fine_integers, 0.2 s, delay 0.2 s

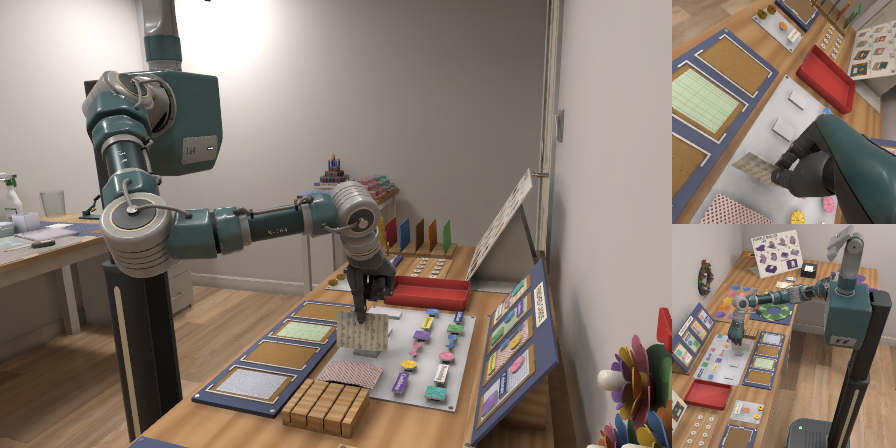R 519 -134 74, -1 -17 -99, 6 98 -17, 0, tips 15 40 125, 17 51 125, 6 45 66, -10 42 58, -22 41 53. Base. Camera 740 -919 420, -31 93 -21, 95 31 -4
51940,-13410,7375,-882,-31261,2692,0,1488,4008,12531,1668,5096,12535,632,4461,6561,-1040,4172,5822,-2171,4085,5282,0,0,0

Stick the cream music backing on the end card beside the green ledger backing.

46242,-8191,7744,-1834,-31109,2706,0,1598,4994,12165,1754,4576,12360,634,4471,6558,-1064,4196,5805,-2127,4085,5267,-1,-2,1
